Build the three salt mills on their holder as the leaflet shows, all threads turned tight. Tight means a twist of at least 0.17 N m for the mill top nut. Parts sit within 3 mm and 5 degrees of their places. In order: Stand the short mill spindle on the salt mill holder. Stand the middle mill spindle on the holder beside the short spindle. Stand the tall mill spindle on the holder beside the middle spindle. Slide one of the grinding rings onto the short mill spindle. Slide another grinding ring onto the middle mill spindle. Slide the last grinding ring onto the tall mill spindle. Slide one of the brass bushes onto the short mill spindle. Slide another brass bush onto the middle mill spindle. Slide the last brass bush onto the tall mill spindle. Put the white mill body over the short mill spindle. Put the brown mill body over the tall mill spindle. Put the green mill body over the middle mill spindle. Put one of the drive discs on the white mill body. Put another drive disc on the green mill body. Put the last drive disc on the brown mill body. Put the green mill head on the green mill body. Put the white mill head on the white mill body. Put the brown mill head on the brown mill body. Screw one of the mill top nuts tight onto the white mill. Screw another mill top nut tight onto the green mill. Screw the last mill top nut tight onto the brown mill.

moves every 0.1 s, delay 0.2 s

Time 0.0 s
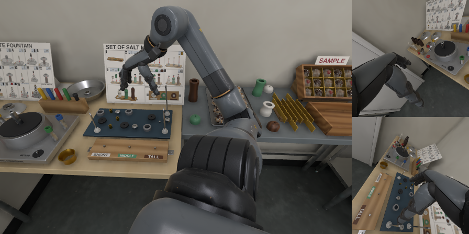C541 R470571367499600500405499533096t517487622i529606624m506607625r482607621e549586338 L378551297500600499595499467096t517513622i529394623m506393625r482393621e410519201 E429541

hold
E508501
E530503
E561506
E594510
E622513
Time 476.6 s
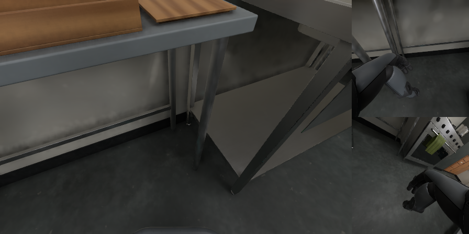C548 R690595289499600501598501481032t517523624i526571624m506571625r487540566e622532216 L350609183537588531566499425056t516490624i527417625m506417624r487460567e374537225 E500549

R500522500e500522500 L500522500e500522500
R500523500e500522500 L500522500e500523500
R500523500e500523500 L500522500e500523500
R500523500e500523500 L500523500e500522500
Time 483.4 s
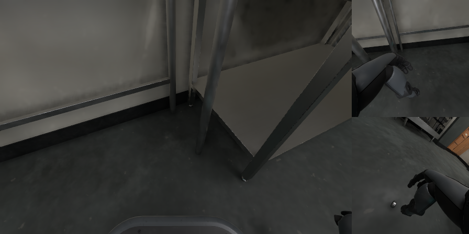C548 R629668250502600507594500467037t517510624i527583625m506544575r487540566e627538243 L350607183537588531566499425056t516490624i527417625m506417624r487460567e374537225 E500549

R499506500499506501500t500499500i500498500m500500501
R499507501499506500500t500507499i499493499m500500499r500500499
R498507500498507500500t500501500i500499500m500500499r500500501
R498506500498507500500
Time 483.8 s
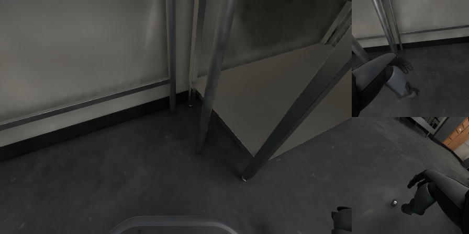C548 R628671250502600505591500459032t517513624i526579625m506544575r487540566e627541246 L350607183537588531566499425056t516490624i527417625m506417624r487460567e374537225 E500549

R499506500499506500500m500500501r500500501
R498506500499506500500
R498506500499506501500
R498506501499506501500
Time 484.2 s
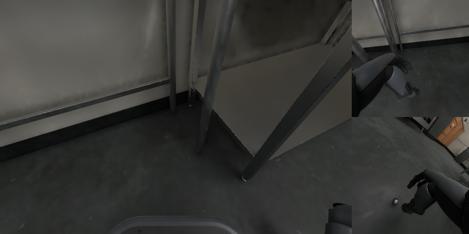C548 R627674250503600502586499450030t517515624i526578625m506544575r487540567e627544250 L350607183537588531566499425056t516490624i527417625m506417624r487460567e374537225 E500549

R498507501498506500500
R499506500498506500500
R498506500499506501500
R499504500499504500500
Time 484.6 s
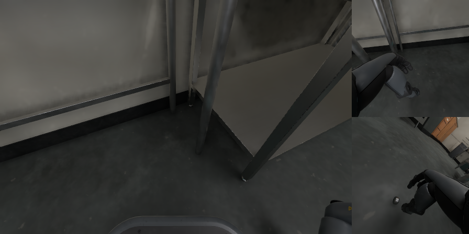C548 R626677250502600500581498442030t517514624i526578625m506544575r487540567e627547252 L350607183537588531566499425056t516490624i527417625m506417624r487460567e374537225 E500549

hold
hold
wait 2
R501501501497500501500t500502500i500498500
R501501502494499503500t500506499i499494499m500500498r500500498
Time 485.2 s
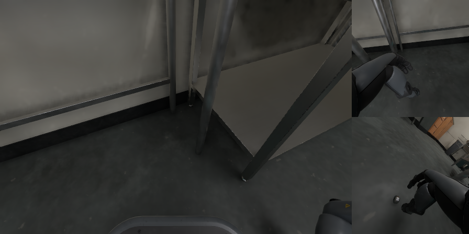C548 R626678250502600498579497438030t517514624i526578625m506544575r487540567e627549254 L350607183537588531566499425056t516490624i527417625m506417624r487460567e374537225 E500549

R501501502493499503500t500503500i500497500m500500499r500500499
R501501502493499503500t500499500i500501500m500500501
R501502503493499503500t500498500m500500501r500500501
R501502503493498503500
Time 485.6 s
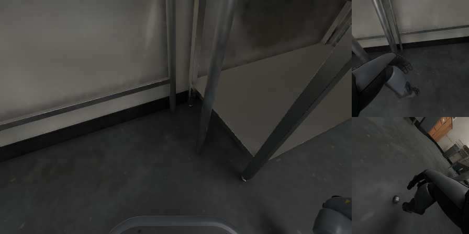C548 R626678250499599490579495439025t517518623i526574625m506544574r487540566e626549255 L350607183537588531566499425056t516490624i527417625m506417624r487460567e374537225 E500549

R501501503493498503500
R501501503493499503500
R501502503493499503500
R500502503493499504500e497505510
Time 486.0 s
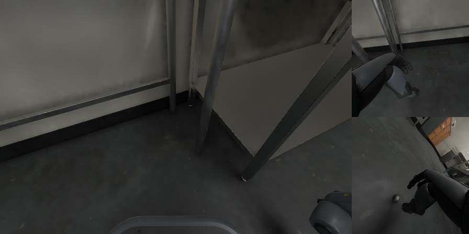C548 R627679251495598479581492442028t517516623i526577625m506544575r487540567e626551257 L350607183537588531566499425056t516490624i527417625m506417624r487460567e374537225 E500549

R501501502493499503500
R502501502493499503500
R501502502492499503500
R500502503492498503500
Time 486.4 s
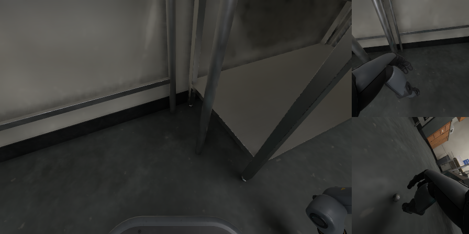C548 R627680252490594469582490444028t517516623i526577625m506544575r487540567e625553260 L350607183537588531566499425056t516490624i527417625m506417624r487460567e374537225 E500549

R501502503493498503500
R501502502493499503500
R501502502493499503500
R501502503493499503500
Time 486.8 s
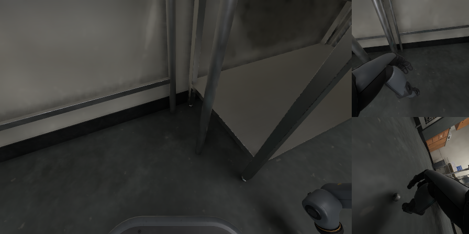C548 R627680253487590458584488448028t517516623i526577625m506544575r487540567e624556263 L350607183537588531566499425056t516490624i527417625m506417624r487460567e374537225 E500549

R501502503493499503500
R501502502493498503500
R501502502493498503500
R501502503493499503500
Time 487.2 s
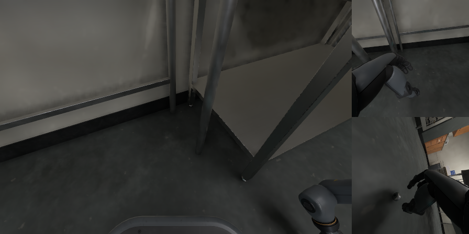C548 R627681253484584448586486450028t517516623i526577625m506544575r487540567e622560266 L350607183537588531566499425056t516490624i527417625m506417624r487460567e374537225 E500549

R501502503493499503500
R501501502493499503500
hold
hold
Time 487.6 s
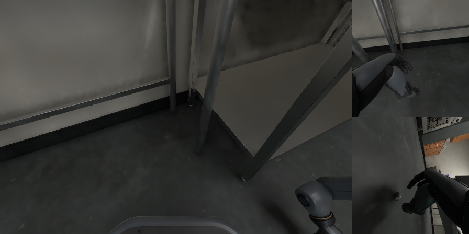C548 R627682254481577439587485454028t517516623i526577625m506544575r487540567e621564268 L350607183537588531566499425056t516490624i527417625m506417624r487460567e374537225 E500549

hold
R500506499
R499512499
R499514500
R499512500
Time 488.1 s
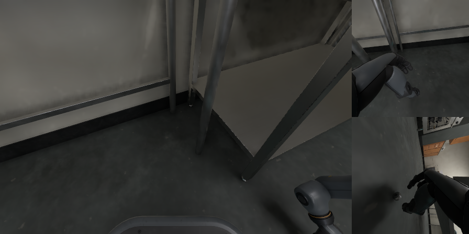C548 R628683254480576437588485454028t517516623i526577625m506544575r487540567e620566269 L350607183537588531566499425056t516490624i527417625m506417624r487460567e374537225 E500549

R500510500
R500508500
R500506500
R500506500
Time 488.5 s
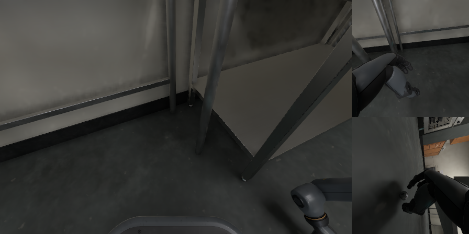C548 R627688254480575437588485454028t517516623i526577625m506544575r487540567e618571270 L350607183537588531566499425056t516490624i527417625m506417624r487460567e374537225 E500549

hold
hold
hold
hold
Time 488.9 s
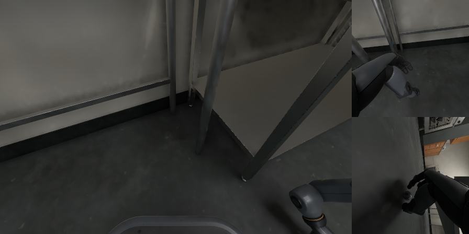C548 R627690254480575437588485454028t517516623i526577625m506544575r487540567e617573270 L350607183537588531566499425056t516490624i527417625m506417624r487460567e374537225 E500549

Rt500503500i500497500
Rt500505500i500495500
hold
Rt500504500i500495500
Rt500503500i500495500
Rt500503500i500495500
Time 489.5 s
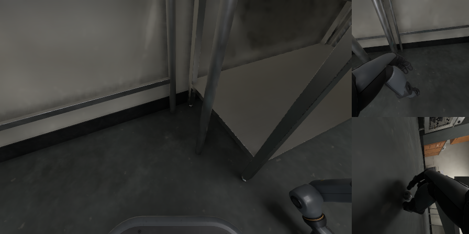C548 R627690254480576438588485454021t517521623i526572625m506544575r487540567e617573270 L350607183537588531566499425056t516490624i527417625m506417624r487460567e374537225 E500549

Rt500503500i500495500
Rt500503500i500495500
Rt500503500i500495500
Rt500503500i500495500
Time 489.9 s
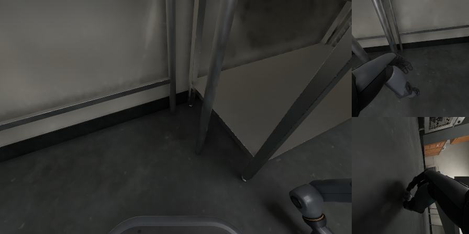C548 R627690254480576438588485454015t517524623i525566625m506544575r487540567e617573270 L350607183537588531566499425056t516490624i527417625m506417624r487460567e374537225 E500549

Rt500504500i500497500
Rt500502500i500497499
Rt500507498i499491497m500500498r500500498
Rt501513497i499486495m500500497r500500497
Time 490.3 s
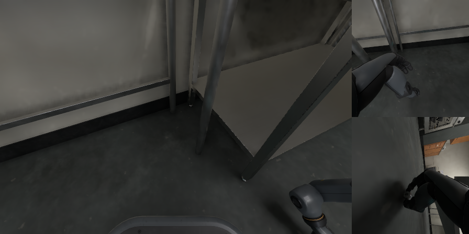C548 R627690254480576438588485454011t517526624i525563625m506544575r487540567e617573270 L350607183537588531566499425056t516490624i527417625m506417624r487460567e374537225 E500549

Rt502515496i499485495m500500497
R500495500t503516496i499485495m500500497r500500497
R500490500m500500497r500500497
R501488500m500500497
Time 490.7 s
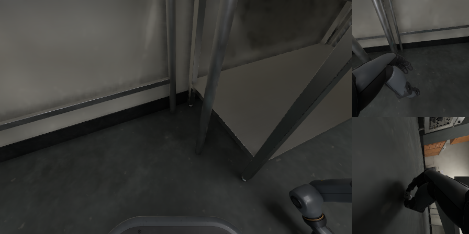C548 R627690254480576438588485454009t516527623i525561625m506544572r487540564e617573270 L350607183537588531566499425056t516490624i527417625m506417624r487460567e374537225 E500549

R500489500m500500497r500500497
R500489500
R500488500i499485494m500500497r500500497
R500488500
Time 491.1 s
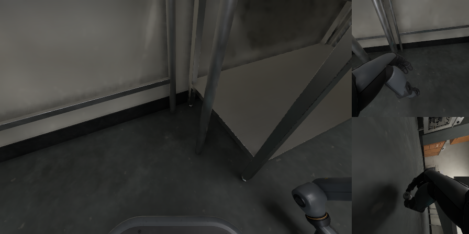C548 R627685254481576438588485454009t516527623i525561625m506544568r487540560e619569270 L350607183537588531566499425056t516490624i527417625m506417624r487460567e374537225 E500549

R500489500m500500497r500501498
hold
R500498500
Rt504516496m500501499r500501499
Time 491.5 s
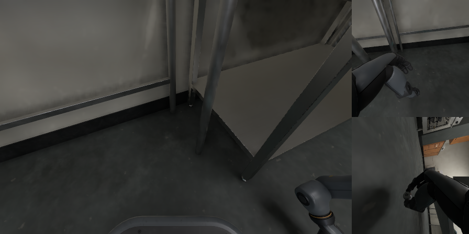C548 R627680254481576438588485454009t515527623i525561625m506544565r487541558e621564268 L350607183537588531566499425056t516490624i527417625m506417624r487460567e374537225 E500549

hold
R500498500500499500500
R503490501503498499500
R506480502508497499500
R508472503511495499500
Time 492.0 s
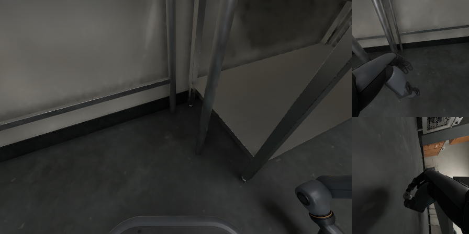C548 R627680254481576437588485455010t516527623i525561625m506545564r487542557e621563268 L350607183537588531566499425056t516490624i527417625m506417624r487460567e374537225 E500549

R509468503513494498500
R509466503513494498500
R509465503513494499500
R511464504513494499500
